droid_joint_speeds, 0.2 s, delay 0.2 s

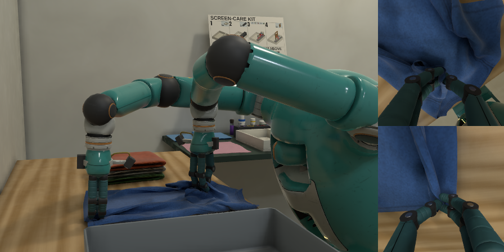R joints 124 33 -88 60 99 -82 -34, 633 -20 26, 6 0 -100, 6 100 1, 0, tips 0 -6 144, 12 4 147, -12 2 147. L joints 140 27 -92 107 -73 71 -34, 346 -98 42, 0 0 -100, -76 -65 0, 0, tips 0 7 146, 12 -3 147, -12 -3 148. Torso joints 350. Base. Camera 712 921 357, -30 -94 -14, -95 30 0

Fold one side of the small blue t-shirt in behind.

[0.00, 0.00, 0.00, 0.00, 0.00, 0.00, 0.00, 1.00, 0.000, 0.000, 0.000, 0.000, 0.000, 0.000, 0.000, 0.000, 0.000, 0.00, 0.00, 0.00, 0.00, 0.00, 0.00, 0.00, 1.00, 0.000, 0.000, 0.000, 0.000, 0.000, 0.000, 0.000, 0.000, 0.000, 0.000, 0.000, 0.000, 0.00]
